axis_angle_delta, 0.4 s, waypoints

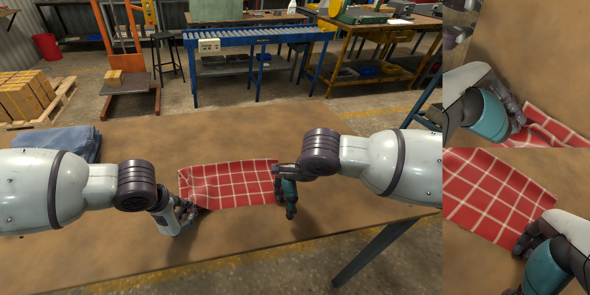R 548 -285 35, -34 5 -94, 93 -15 -34, 64, tips 21 16 153, 30 100 154, 6 100 154. L 602 11 38, 65 -52 -56, 62 -7 78, 0, tips 17 -57 151, 31 -62 155, 3 -63 156. Base. Head -12 41. Camera 219 -17 599, 74 -15 -66, -20 -98 0

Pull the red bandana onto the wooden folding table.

right position: 0.4 -0.1 0.0; gripper: 6.5; thumb: 0.0 0.0 0.0; index: 0.0 0.0 0.0; middle: 0.0 0.0 0.0
left position: 0.0 -0.1 0.0; rotation: 0.13 0.76 0.64 0.6; thumb: 0.9 -3.0 -1.6; index: -0.3 2.5 -1.3; middle: 0.5 1.4 -0.8
base: 0.0 0.0 0.0
